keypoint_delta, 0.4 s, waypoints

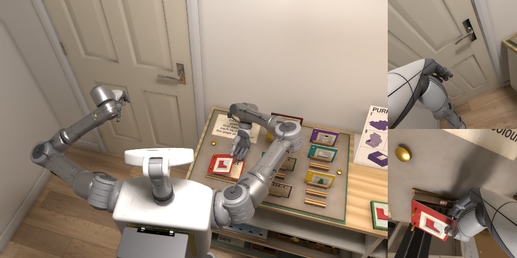R 98 1436 976, -51 15 -85, 31 95 -1, 8, tips 16 36 135, 25 61 135, 8 59 136, -11 54 128. L -413 1233 1128, 0 100 0, -15 0 -99, 104, tips 9 10 133, 25 -112 135, 7 -113 135, -11 -113 131. Base. Camera 1523, -5 78 63, 100 6 0

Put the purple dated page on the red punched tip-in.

R511498510497491500502507499t500498500i500506500m499508499r500513503 L500500500500500500500499500 B500500500
